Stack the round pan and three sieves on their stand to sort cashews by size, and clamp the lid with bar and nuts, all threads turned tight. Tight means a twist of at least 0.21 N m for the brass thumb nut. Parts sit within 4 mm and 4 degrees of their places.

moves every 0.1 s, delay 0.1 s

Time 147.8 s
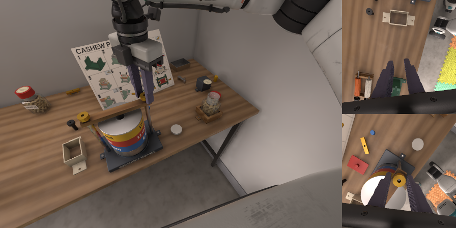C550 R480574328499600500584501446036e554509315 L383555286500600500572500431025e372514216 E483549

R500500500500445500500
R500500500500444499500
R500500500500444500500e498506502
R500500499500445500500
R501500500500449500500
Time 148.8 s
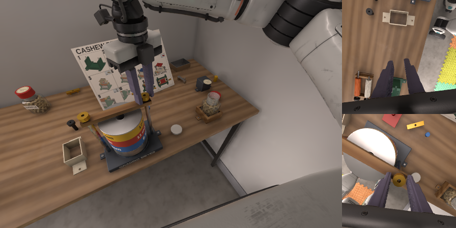C550 R480574328500600500564500577036e553516317 L383555286500600500572500431025e372514216 E483549

hold
hold
R500500500500504500500
R500500500500523500500
R500500500500544500500e500492498
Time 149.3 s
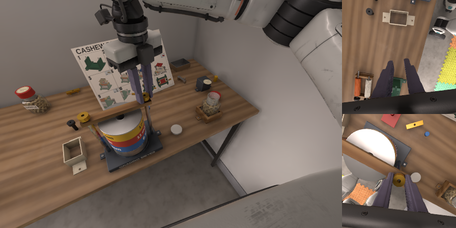C550 R480574328500600500569500572026e553515317 L383555286500600500572500431025e372514216 E483549

R500500500500554500500
R500500500500556499500
R500500500500556500500
R500500500500555500500e501489496
R500500500500555499500
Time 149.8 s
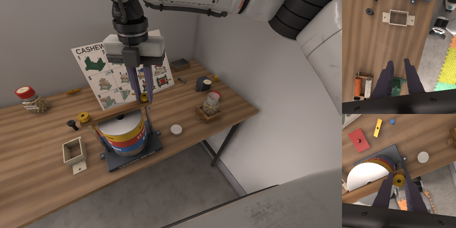C550 R480574328500600500600500491026e554512316 L383555286500600500572500431025e371514216 E483549

R500500500500556500500
R500500500500556500500
R500500500500555500500
R500500500500555500500
R500500500500556500500e498489495
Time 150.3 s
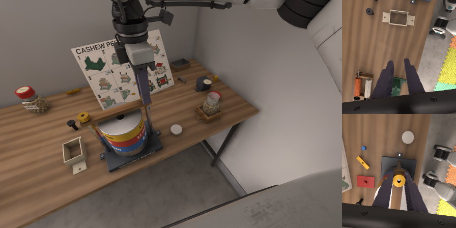C550 R480574328500600500533500405026e554507314 L383555286500600500572500431025e371514216 E483549

R500500500500556500500
R500500500500555499500
R500500500500555499500
R500500500500556500500e497487493
R500500500500556500500
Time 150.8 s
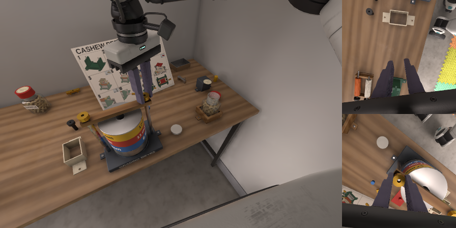C550 R480574328500600500435500424026e553502311 L383555286500600500572500431025e372514216 E483549

R500500500500555500500
R500500500500555500500
R500500500500556500500
R500500500500556499500
R500499500500555499500e493486490
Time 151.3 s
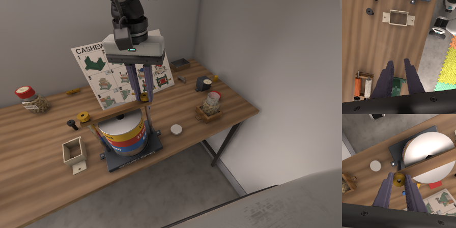C550 R480574328500600500402500519026e551495307 L383555286500600500572500431025e372514216 E483549

R500499500500555500500
R500499500500556499500
R500499500500556499500
R500499500500551500510
R500499500500532500500
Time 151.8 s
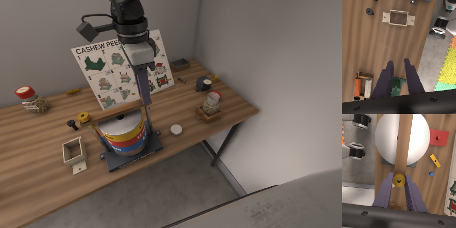C550 R480574328500600500467500594026e548488302 L383555286500600500572500431025e371514216 E483549

R500499500500512499500
hold
hold
hold
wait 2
R500500500500476500500
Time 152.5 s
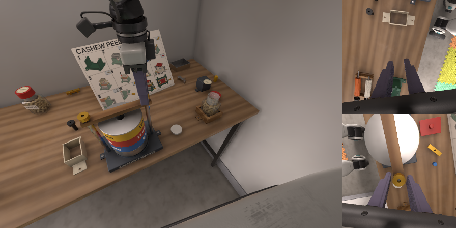C550 R480573328500600500485500599036e546487300 L383555286500600500572500431025e372514216 E483549

R500500500500453500500e506508508
R500501500500445500500
R500500500500445500500
R500500500499445500500
R500500500499445500500
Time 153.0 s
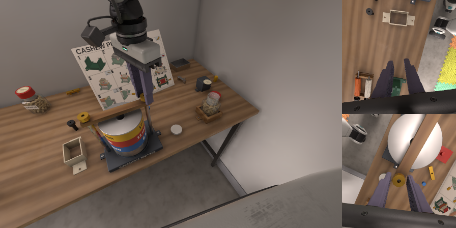C550 R479574328500600500428500569036e549491304 L383555286500600500572500431025e371514216 E483549

R500500500500445501500
R500500500500444501500e505510507
R500500500500444500500
R500501500500445500500
R500501500500445500500
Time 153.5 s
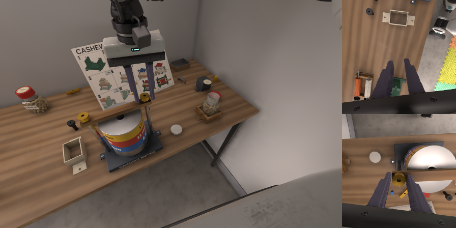C550 R480574328500600500404500472036e552498309 L383555286500600500572500431025e371514216 E483549

R500500500500445500500
R500500500500445500500
R500500500500444500500e502508504
R500500500500444500500
R500500500500445500500
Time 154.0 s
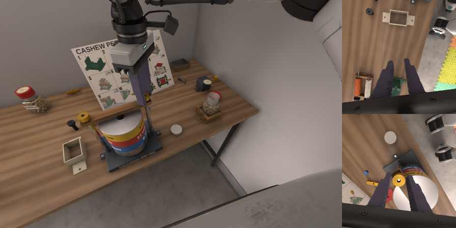C550 R480574328500600500486500401036e553504313 L383555286500600500572500431025e371514216 E483549

R500501500499445500500
R500500500499444500500
R500500500500444500500e500506502
R500500500500445500500
R500500500500445500500
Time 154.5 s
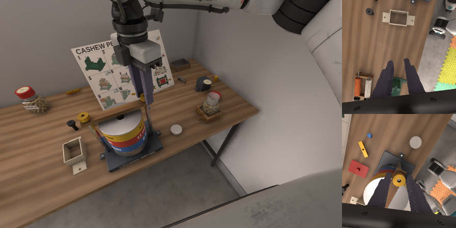C550 R480574328500600500579500438036e554509315 L383555286500600500572500431025e371514216 E483549

R500500500500445500500
R500500500500445500500
R500500500500444500500
R500500500500444500500e499506502
R500500500500448500500
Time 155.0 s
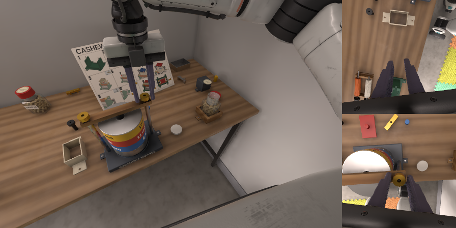C550 R480573328500600500596500527036e554514316 L383555286500600500572500431025e372514216 E483549

R500500500500468500500
R500501500500489500500
R500500500
R500500500500500500464
hold
hold
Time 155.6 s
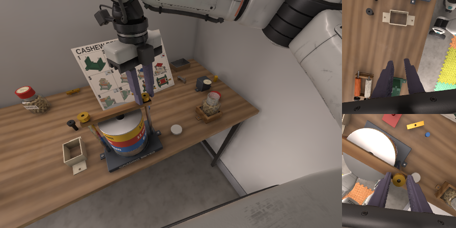C550 R480574328500600500564500577036e553516317 L383555286500600500572500431025e372514216 E483549

hold
hold
hold
R500499500500504500500
R500499500500523500500
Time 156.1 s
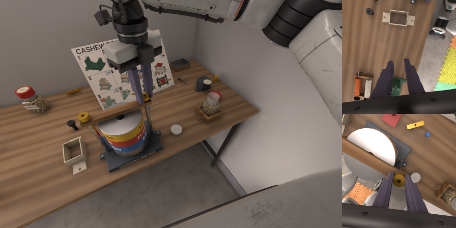C550 R480574328500600500565500576026e553516317 L383555286500600500572500431025e372514216 E483549

R500499500500544500500e500493498
R500499500500554500500
R500499500500555499500
R500499500500555499500e499491497
R500499500500556500500
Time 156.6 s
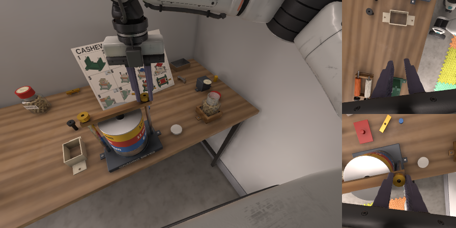C550 R480574328500600500600500502026e554513316 L383555286500600500572500431025e371514216 E483549

R500499500500556500500
R500499500500556500500e499489496
R500499500500555500500
R500499500500555499500
R500499500500556499500
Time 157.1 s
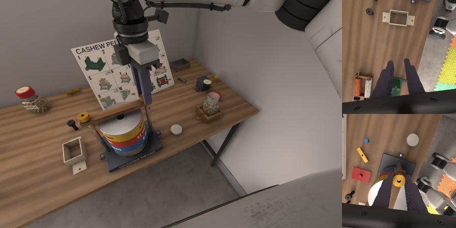C550 R480574328500600500552500414026e554508314 L383555286500600500572500431025e371514216 E483549

R500499500500556500500
R500499500500555500500e499487494
R500499500500555500500
R500499500500556500500
R500499500500556500500
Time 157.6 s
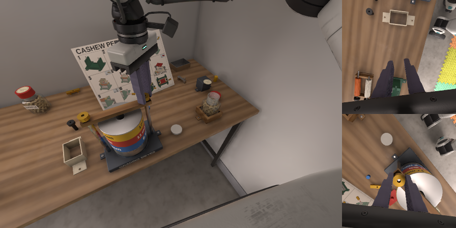C550 R480574328500600500461500408026e553503312 L383555286500600500572500431025e372514216 E483549

R500499500500556500500
R500499500500555499500
R500499500500555499500e495487492
R500499500500556500500
R500499500500556499500
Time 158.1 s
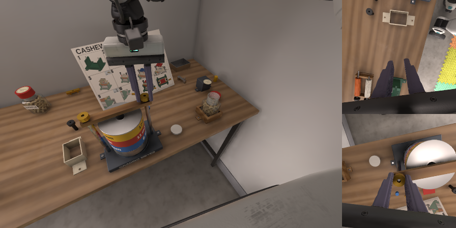C550 R480574328500600500400500498026e552497309 L383555286500600500572500431025e372514216 E483549

R500499500500555499500
R500499500500555499500e493486489
R500499500500555499500
R500499500500556499500
R500499500500552499510
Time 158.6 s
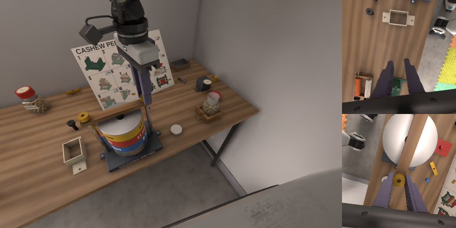C550 R480574328500600500439500579026e549490304 L383555286500600500572500431025e371514216 E483549

R500499500500532499500
R500499500500511499500
hold
R500500500500500500500
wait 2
R501500500500477500500
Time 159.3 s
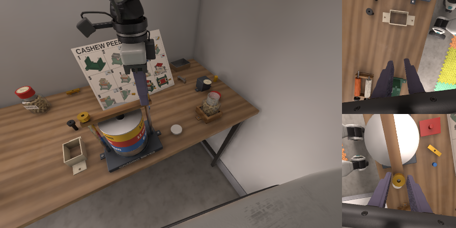C550 R479574328500600500485500599036e547487301 L383555286500600500572500431025e372514216 E483549

R501500500500453500500
R500501500500445500500
R500500500500445500500
R500500500500445500500e504510508
R500500500500444500500
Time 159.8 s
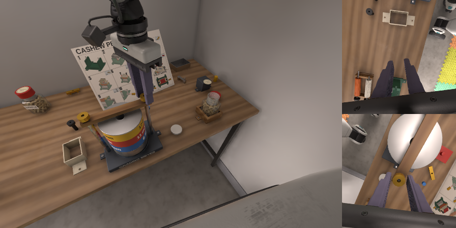C550 R480574328500600500421500562036e550492305 L383555286500600500572500431025e372514216 E483549

R500500500500444500500
R500500500500445500500
R500500500500445500500
R500500500500445500500
R500500500500445500500
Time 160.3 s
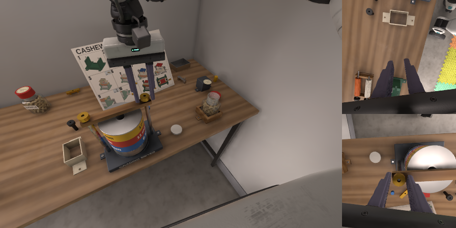C550 R480574328500600500404500473036e552499310 L383555286500600500572500431025e371514216 E483549

R500500500500444500500e502509505
R500501500500444500500
R500500500500445500500
R500500499499445500500
R500500500499444500500e501508503
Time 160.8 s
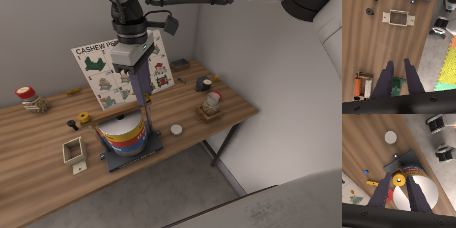C550 R480574328500600501486501401036e553505313 L383555286500600500572500431025e371514216 E483549

R500500500500444500500
R500500500500445500500
R500500500500445500500
R500500500500445500500
R500500500500445500500
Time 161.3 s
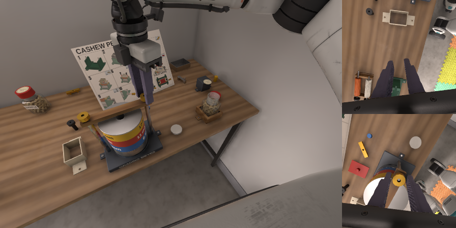C550 R480573328500600500578500438036e554510315 L383555286500600500572500431025e372514216 E483549

R500500500500444500500e499506502
R500500500500444500500
R500500500500445500500
R500501500500445500500
R500501500500448500500
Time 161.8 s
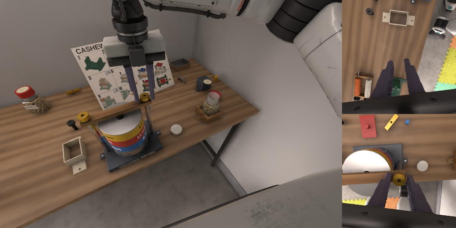C550 R480573328500600500593500537036e554514316 L383555286500600500572500431025e372514216 E483549

R500500500500467500500
hold
hold
R500500500500500500464
hold
hold
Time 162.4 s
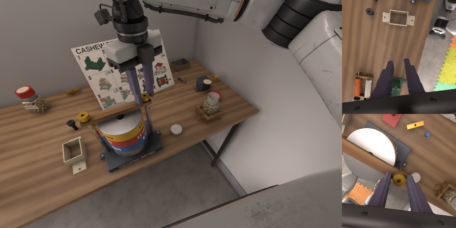C550 R480573328500600500564500577036e554516317 L383555286500600500572500431025e372514216 E483549

hold
hold
hold
R500500500500504499500e498496499
R500500500500523499500e499493498
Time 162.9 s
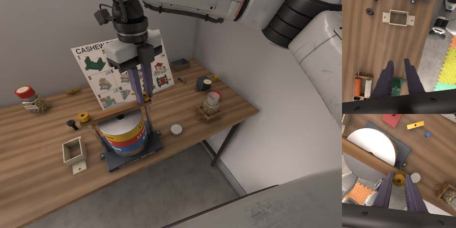C550 R480573328500600500564500576026e554516317 L383555286500600500572500431025e372514216 E483549

R500500500500543500500
R500500500500552500500
R500500500500553500500
R500500500500553500500
R500500500500554500500e500490497
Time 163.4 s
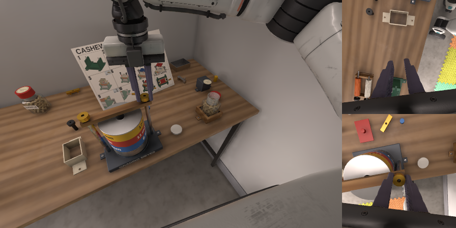C550 R480574328500600500600500504026e554513316 L383555286500600500572500431025e372514216 E483549

R500500500500554499500
R500500500500554499500
R500499500500554500500
R500499500500554500500
R500499500500554499500e498489495
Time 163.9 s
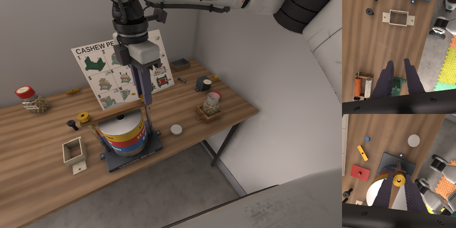C550 R480574328500600500556500417026e554509315 L383555286500600500572500431025e372514216 E483549

R500499500500553499500
R500499500500553500500
R500499500500554500500
R500499500500554500500
R500499500500554500500e497487494
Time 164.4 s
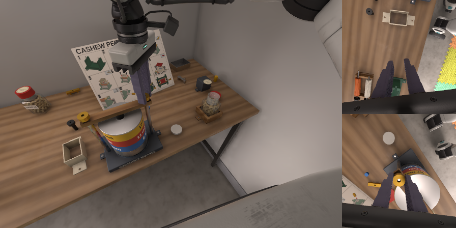C550 R480574328500600500460500408026e553504312 L383555286500600500572500431025e372514216 E483549

R500499500500554500500
R500499500500553499500
R500499500500553499500
R500499500500554500500
R500499500500554500500e495486491
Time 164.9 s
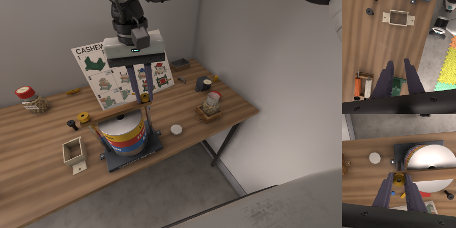C550 R480574328500600500403500475026e552498309 L383555286500600500572500431025e371514216 E483549

R500499500500554499500
R500499500500554499500
R500499500500550499500
R500499500500531499500
R500499500500512500500
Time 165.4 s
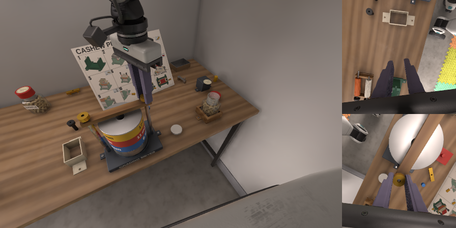C550 R480574328500600500426500567026e550492305 L383555286500600500572500431025e371514216 E483549

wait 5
R500498500
hold
hold
R500498500500523500500
R500498500500541500500
